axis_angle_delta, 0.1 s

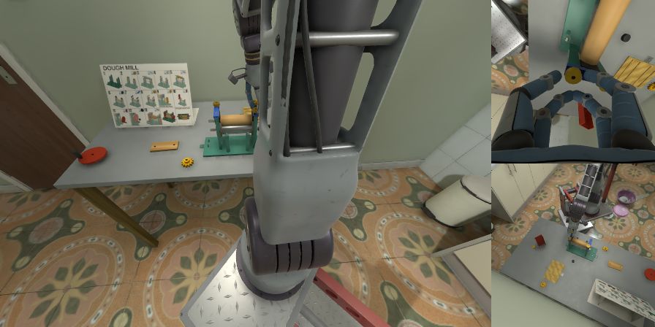R 592 -333 192, -8 -15 -99, 89 -46 0, 33, tips 18 -25 146, 18 25 146, -18 4 145, -18 -5 145. Base. Head -51 47. Camera 291 128 480, 43 -53 -73, -78 -62 0

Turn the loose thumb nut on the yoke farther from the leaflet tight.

position: 0.8 -0.3 0.1; rotation: 0.00 0.00 1.00 28.4; gripper: 3.4; thumb: 0.0 0.0 0.0; index: 0.0 0.0 0.0; middle: 0.0 -4.2 -3.4; ring: 0.0 4.2 -3.4
base: 0.0 0.0 0.0
head: 0.2 0.0
